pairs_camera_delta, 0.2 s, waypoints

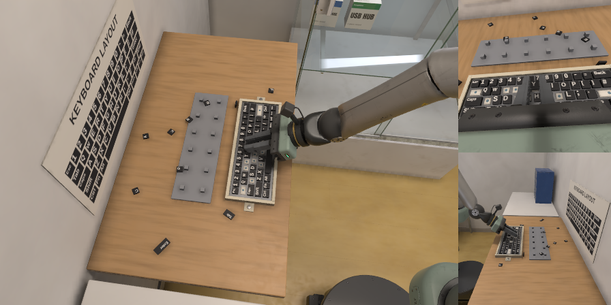R 55 -23 887, -83 18 53, 13 -86 49, 15. Base. Camera 1652, -1 -49 -87

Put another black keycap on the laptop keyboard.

position x=+0 y=+3 z=+6 grip=-15 | base forward=+0 left=+0 turn_left=+0.0
